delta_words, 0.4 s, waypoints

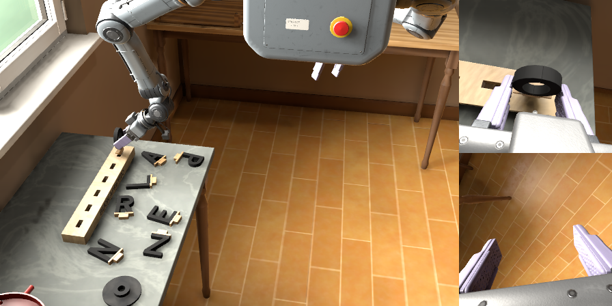R 337 933 1704, -27 96 5, 80 19 57, 94. L -380 1063 1491, -72 68 13, 19 0 98, 57. Base. Camera 1961, -1 60 80, 100 1 0

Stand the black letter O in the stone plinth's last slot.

R right 0 L left 5 down 2 away 1 tipaway 0 close 10
